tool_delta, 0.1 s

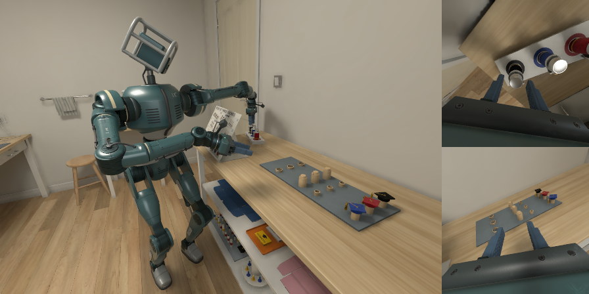R 96 293 750, 94 34 6, 6 3 -100, 48. L 228 374 1549, 0 100 0, -53 0 -85, 47. Base. Camera 484, -2 34 94, 100 5 0

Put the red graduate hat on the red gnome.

R500500500 L500500486500500500500
